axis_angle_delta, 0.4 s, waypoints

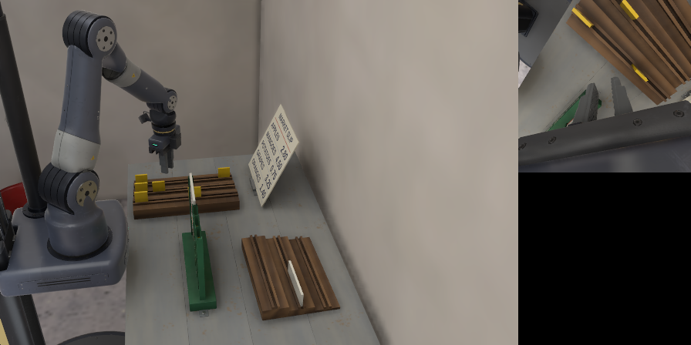R 298 265 190, 0 -1 -100, 52 86 -1, 22. Base. Camera 295 -1202 1135, 16 82 -55, 98 -18 2

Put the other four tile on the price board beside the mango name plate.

position: -2.9 9.7 -8.4; rotation: 0.02 0.00 1.00 28.5
base: 0.0 0.0 0.0
